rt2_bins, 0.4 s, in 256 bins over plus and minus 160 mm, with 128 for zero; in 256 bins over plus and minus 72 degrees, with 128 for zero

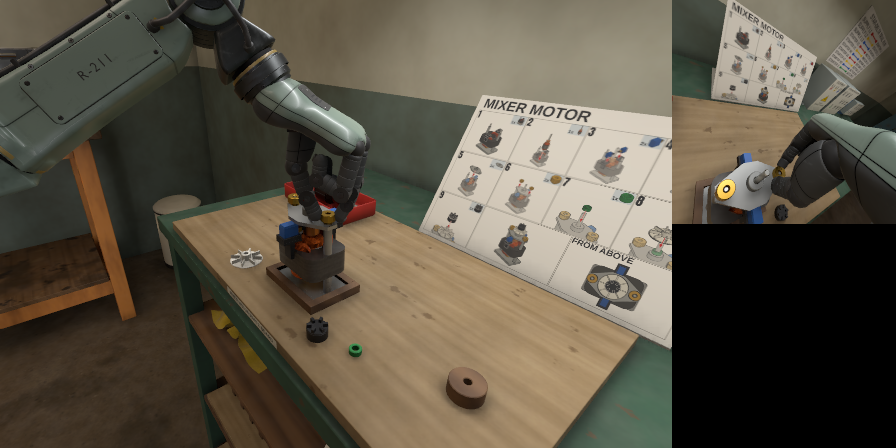R 648 81 157, 1 1 -100, 93 -38 0, 5, tips 19 39 148, 22 72 151, 8 54 76, -13 51 68. Camera 524 -346 350, 27 86 -43, 96 -29 2

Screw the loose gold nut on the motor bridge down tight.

0 128 128 128 128 128 103 255 128 128 128 128 128 128 128 128 128 128 128 128
